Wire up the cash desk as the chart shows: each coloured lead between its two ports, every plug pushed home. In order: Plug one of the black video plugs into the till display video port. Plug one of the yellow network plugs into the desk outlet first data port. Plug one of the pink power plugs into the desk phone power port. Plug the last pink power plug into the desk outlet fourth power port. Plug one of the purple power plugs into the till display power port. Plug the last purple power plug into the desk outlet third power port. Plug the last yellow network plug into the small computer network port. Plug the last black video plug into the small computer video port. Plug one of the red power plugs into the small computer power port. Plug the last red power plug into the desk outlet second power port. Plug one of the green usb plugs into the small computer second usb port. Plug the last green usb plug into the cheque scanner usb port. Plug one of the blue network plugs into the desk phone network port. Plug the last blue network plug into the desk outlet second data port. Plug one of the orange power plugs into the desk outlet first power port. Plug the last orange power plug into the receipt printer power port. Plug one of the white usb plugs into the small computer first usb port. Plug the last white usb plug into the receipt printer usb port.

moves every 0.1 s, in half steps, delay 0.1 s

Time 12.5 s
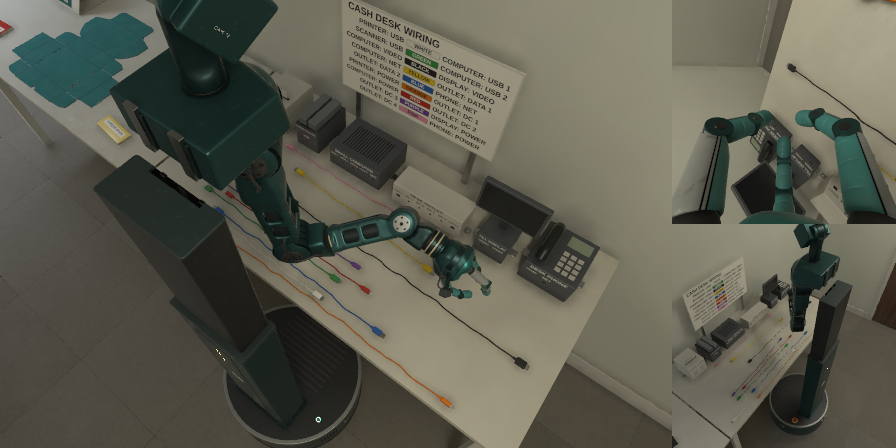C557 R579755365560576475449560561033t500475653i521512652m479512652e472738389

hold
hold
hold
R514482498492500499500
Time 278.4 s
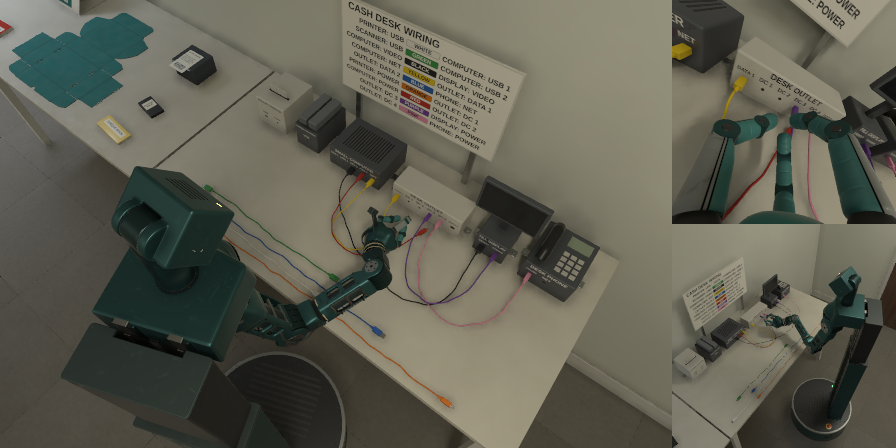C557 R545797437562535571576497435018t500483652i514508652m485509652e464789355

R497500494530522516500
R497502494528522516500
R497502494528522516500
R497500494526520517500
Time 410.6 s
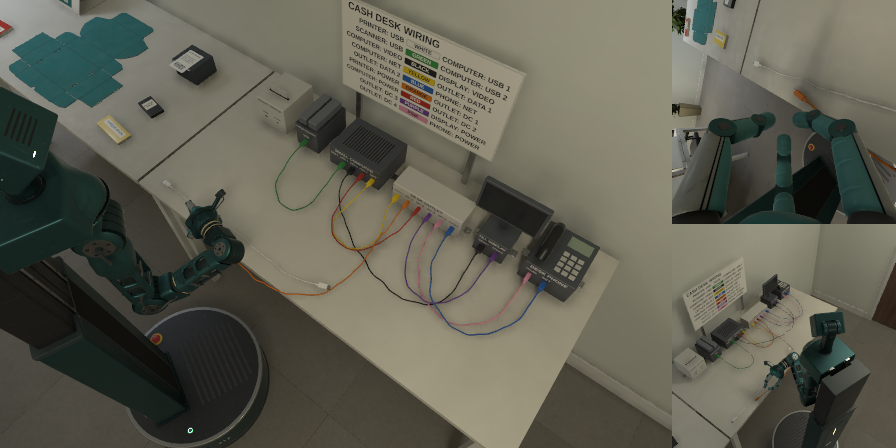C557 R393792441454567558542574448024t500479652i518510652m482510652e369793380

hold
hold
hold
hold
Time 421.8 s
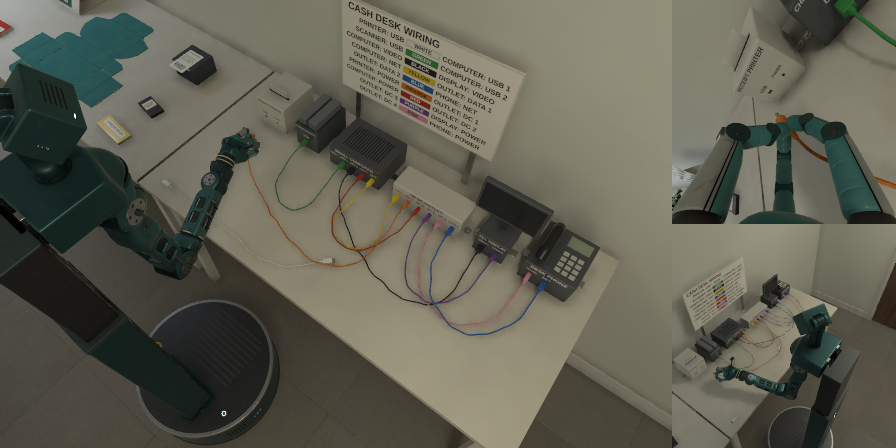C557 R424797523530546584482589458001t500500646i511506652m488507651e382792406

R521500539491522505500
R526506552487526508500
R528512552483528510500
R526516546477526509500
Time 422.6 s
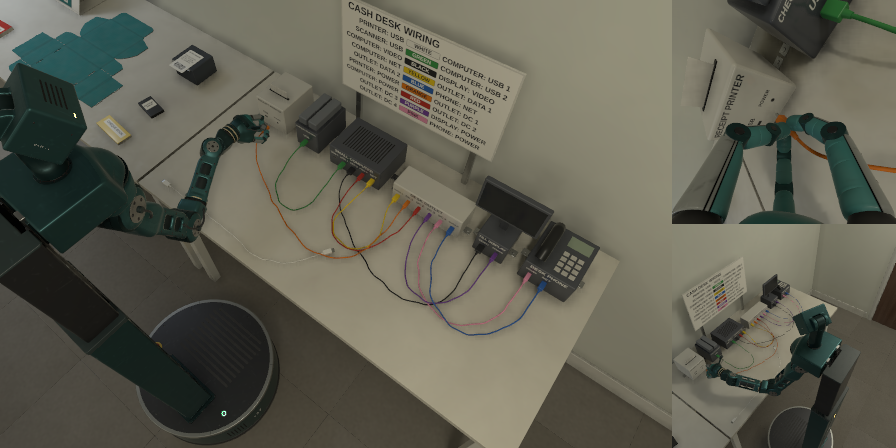C557 R434803539547566559459575449001t500500645i511506652m488507651e386784432

R514516514
R505506507
hold
hold
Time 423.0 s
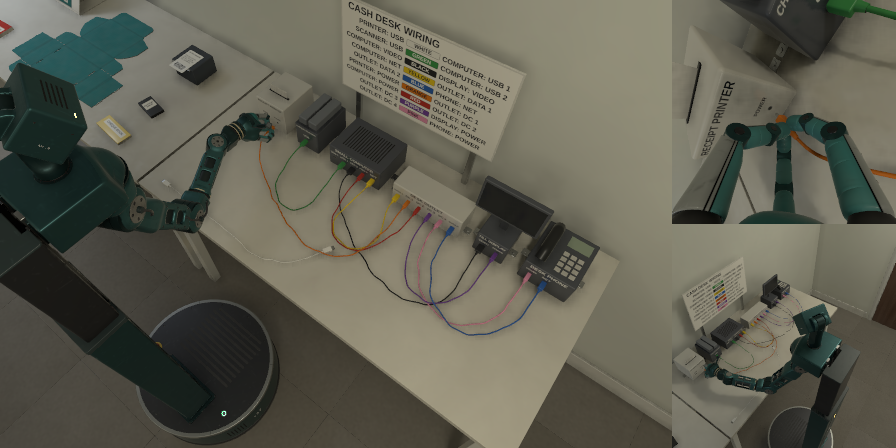C557 R437806543547567557458574448001t500500645i511506652m488507651e388782436

hold
hold
hold
R504500502504504499500
R505500509509506495500
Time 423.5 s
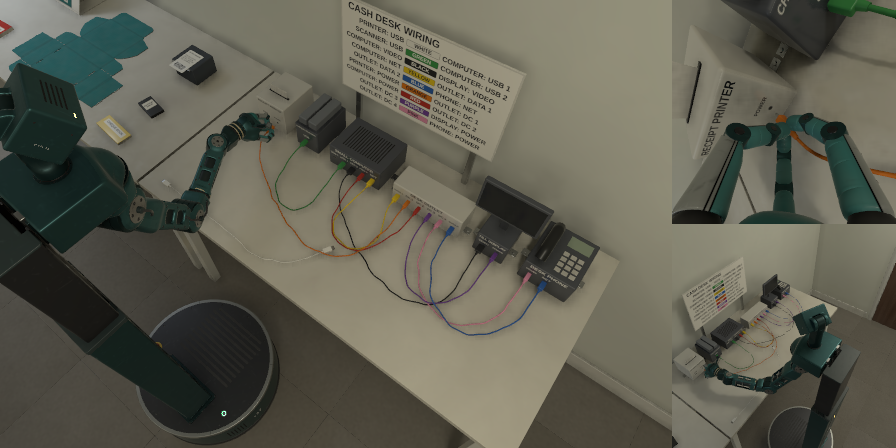C557 R437806543547567557458574448001t500500645i511506652m488507651e388782436

R503500510509504495500
R503498508
R505500507
R505498505
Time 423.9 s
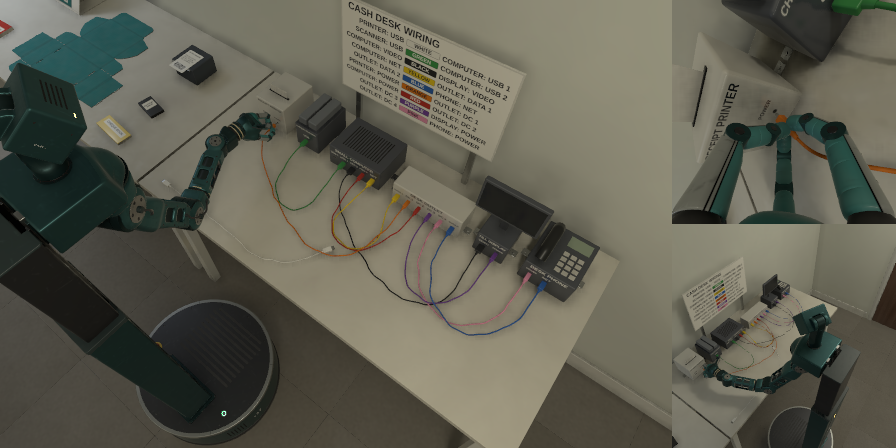C557 R438806545550563559458578453001t500500645i511506652m488507651e388781438

R505500505
R503500504
R503500504t500505497
R503498504
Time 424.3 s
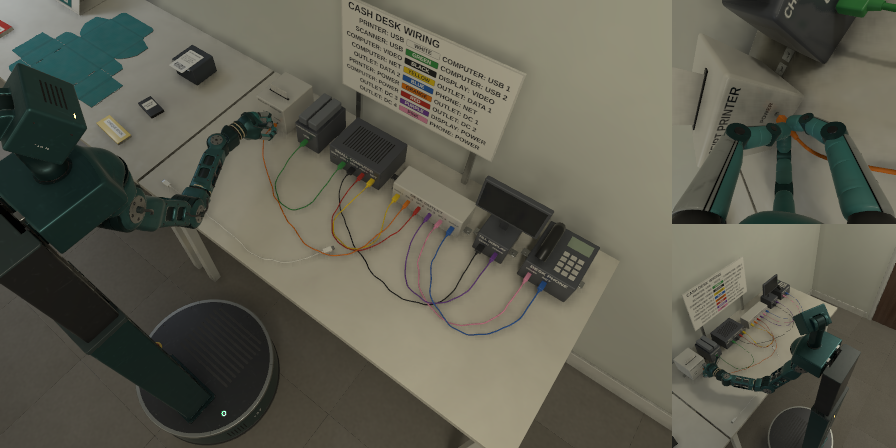C557 R439806546550563559458578453001t500500645i511506652m488507651e388780439

R503500504
R503500504
hold
hold
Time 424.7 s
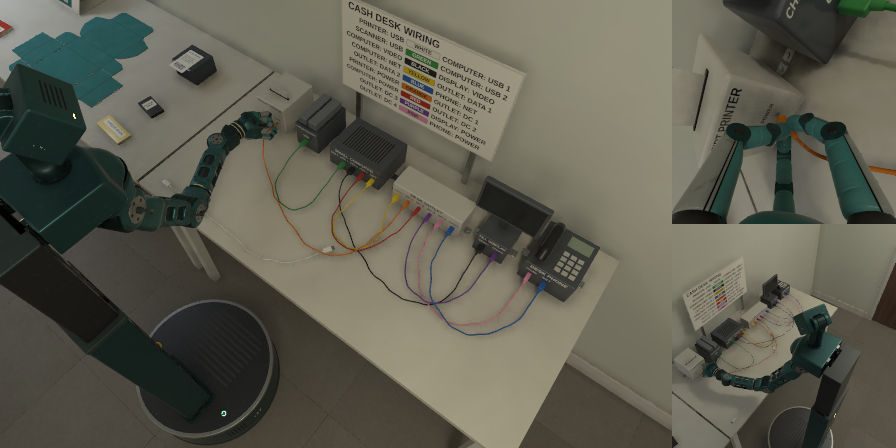C557 R439806546550563559458578453001t500500645i511506652m488507651e388780440

Rt500508495i471484478m528484480
Rt500516488i462478464m537479466
R503502506t500517487i461478462m538478464
R507504509
R509504511i461478462
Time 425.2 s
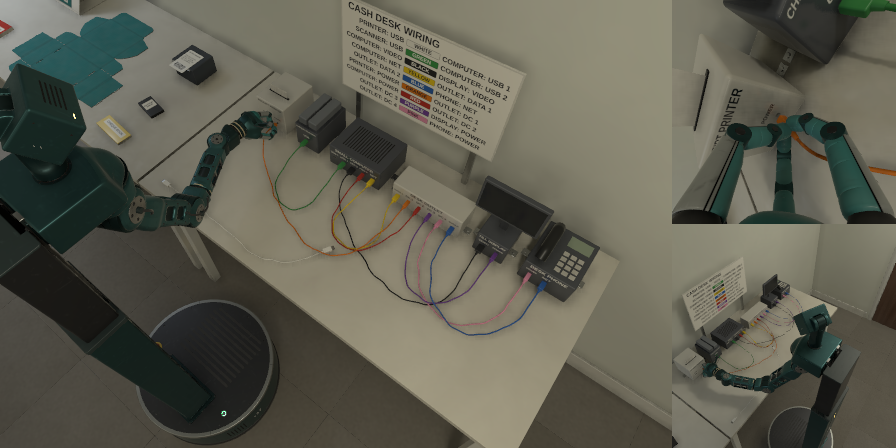C557 R439806546550563559458578453001t500501645i510506651m489507651e388780440

R509504511m538478463
R510504513i461478461
R510504513
R510504513
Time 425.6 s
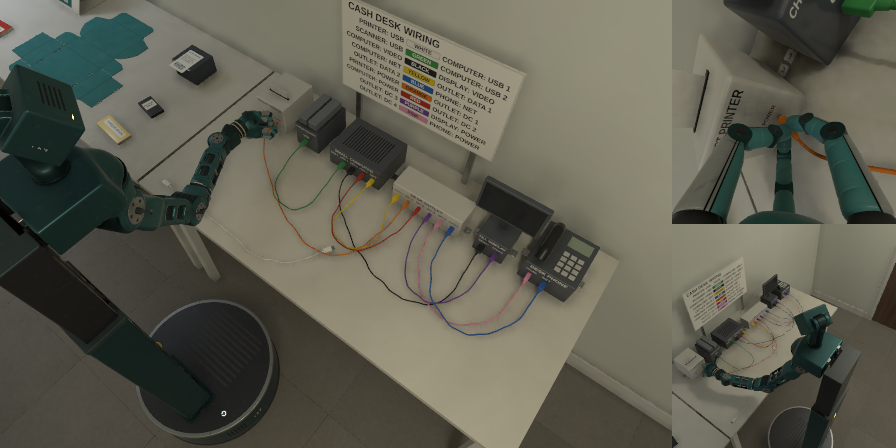C557 R440806547550563559458578453001t500502644i510506651m489507651e389779441

R512504514
hold
hold
hold
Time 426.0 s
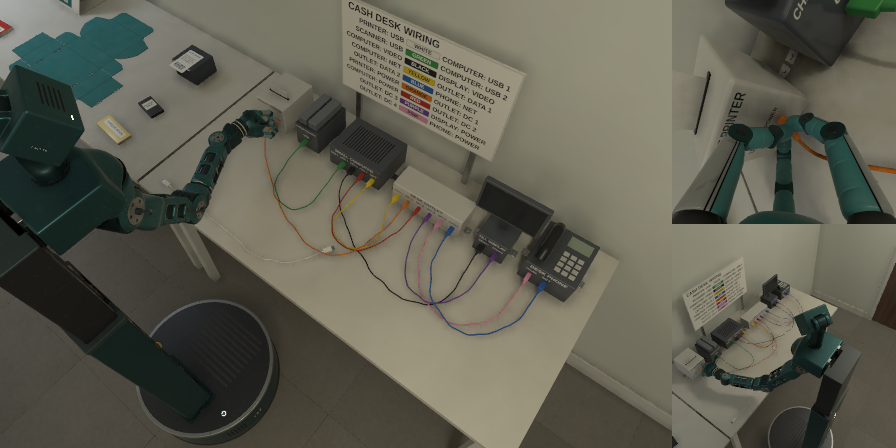C557 R441806548550563559458578453002t500503644i510506651m489507651e389778442

Rt500515488i461478462m537478464
hold
hold
R502502502t500508494i477487484m522487485
R498500500t500499500i499500500m501500500
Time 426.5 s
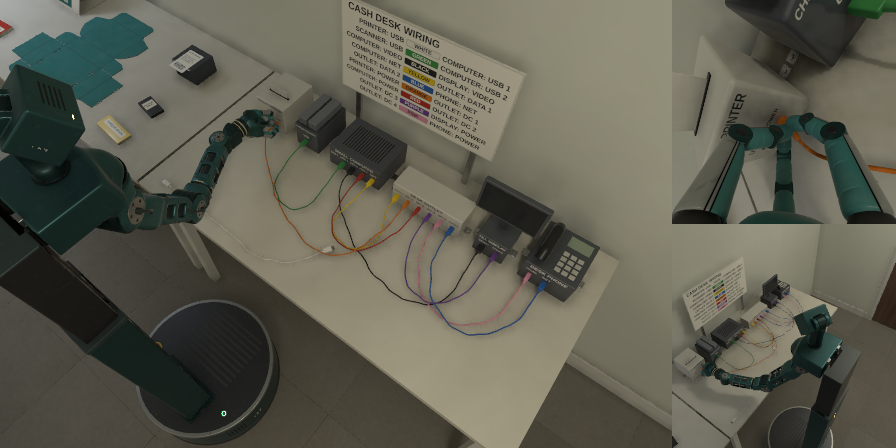C557 R441806548550563559459578453002t500503643i510506651m489507651e389778442

R498500500i501500500m499500500
Rt500498500i501500500m499501500
Rt500498500i501500499m499500499
R498500500t500497500i501501499m499501499
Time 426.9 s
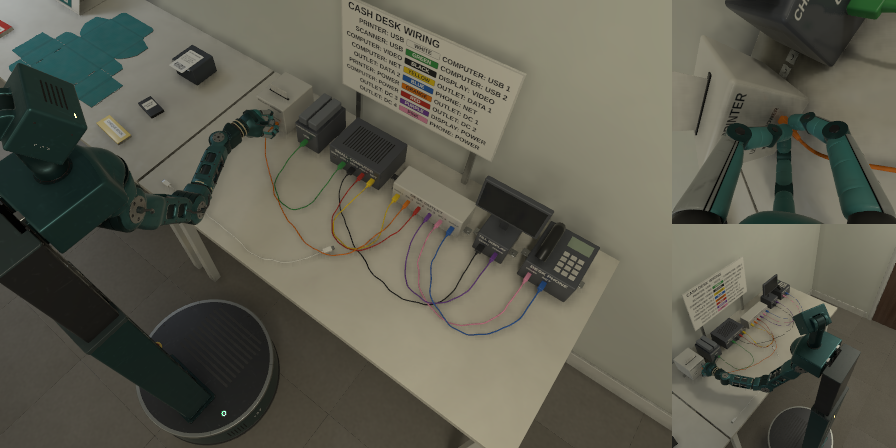C557 R441806548550563559458578453004t500502644i513507652m487508651e389779441

R498498498
R497496494
R491490489
R484486482m501499500
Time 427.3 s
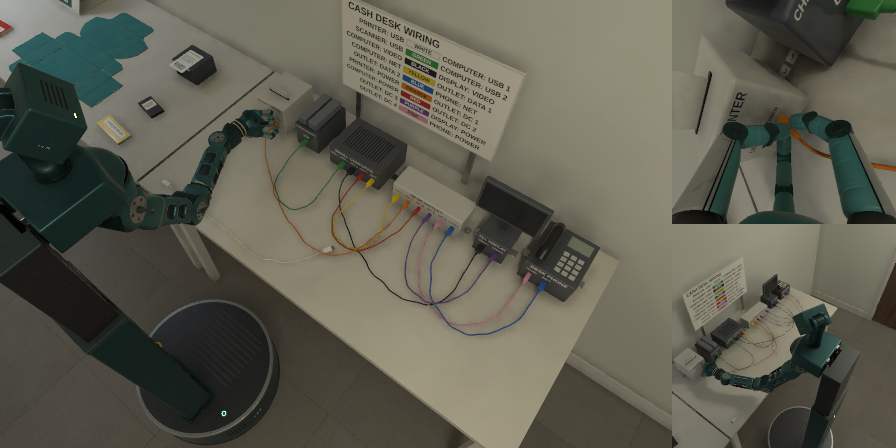C557 R440806548550563559459578453006t500499643i514508651m486508650e389779441

R476482471t500495503m501499501
R472480464t500490506i501501501m500500501
R478478465t500488507m499501501
R492476471t500490505i502501501m498501501
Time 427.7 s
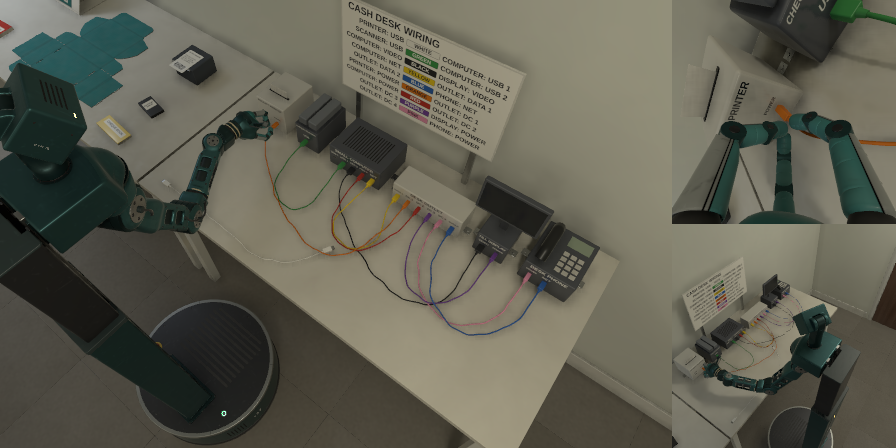C557 R436802542550563559459578453009t500494647i514508651m486508651e386783435

R498484484t500493503
hold
Rt500497501
hold
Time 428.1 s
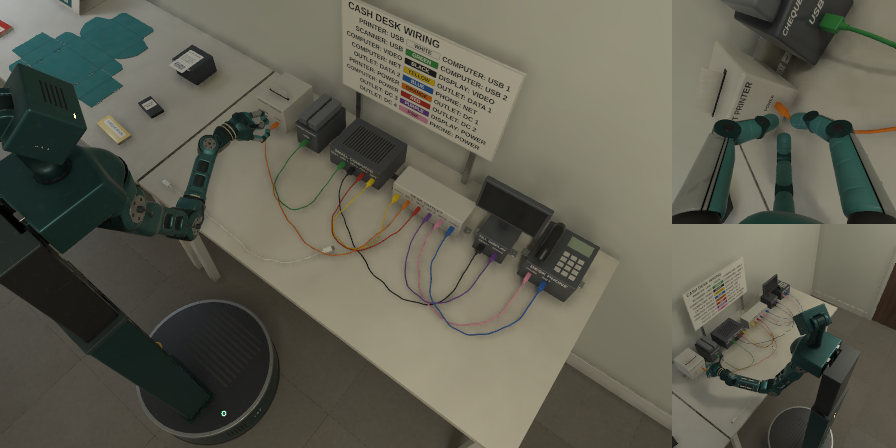C557 R434799538550563559459578453018t500484652i515509652m485509652e385785431

R506498497t500500501i499500500
R539492479504504497500
R574484459511510495500t500501500
R589480447513512494500
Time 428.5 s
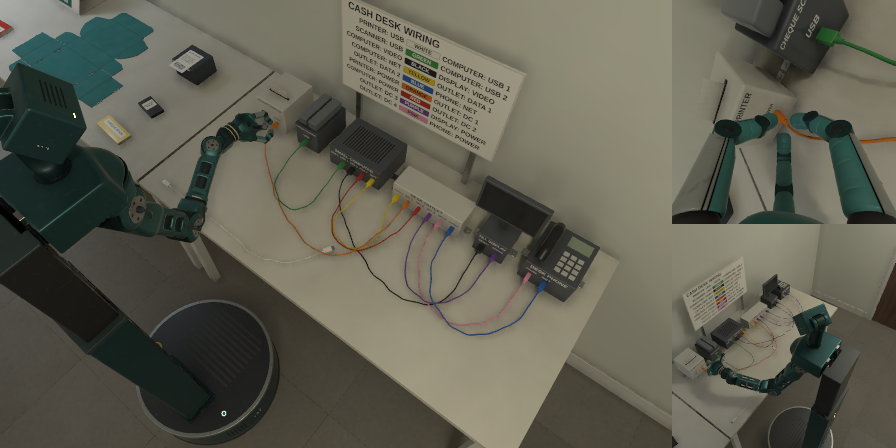C557 R440798535552561559459579455018t500483653i515509652m485509652e386785430

R588478443513512494500
R582480440511510493500
R579480437511510493500
R575480435509510491500
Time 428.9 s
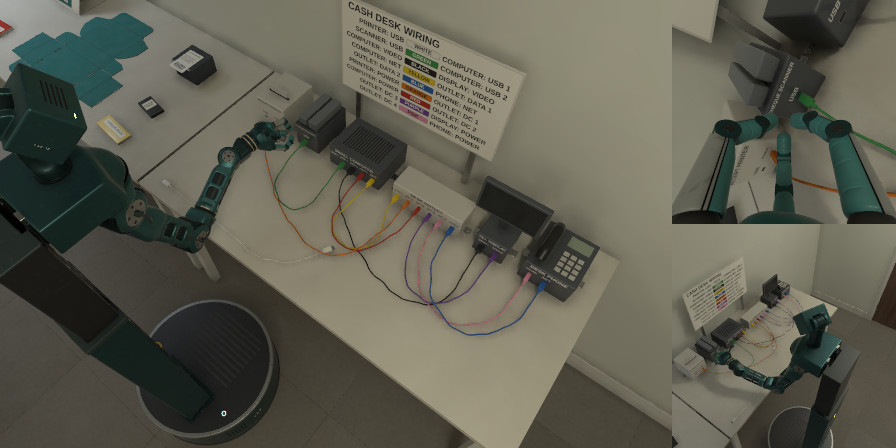C557 R458793523559553560459585466018t500483653i515509652m485509652e390787424

R571480432509512491500
R565482430507510491500
R562482427507510493500
R556482425507510493500
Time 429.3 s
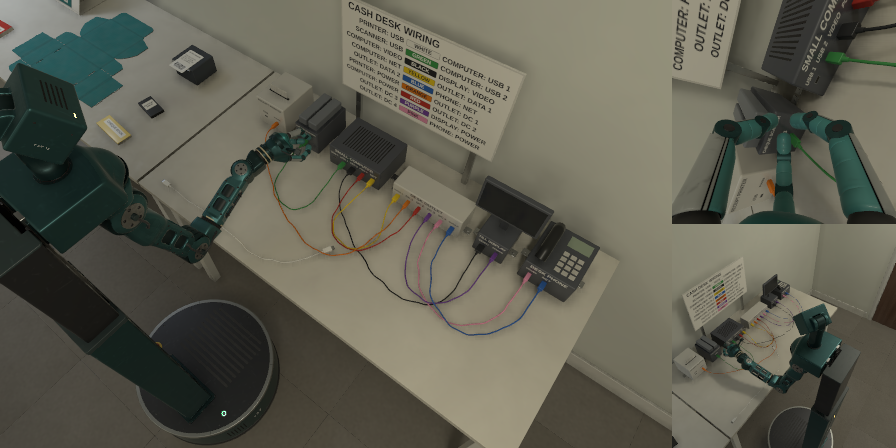C557 R471789511566547559462588473018t500483653i515509652m485509652e392789417

R552482422505510493500
R551484416505510493500
R550482410503510490500
R546484405503510492500
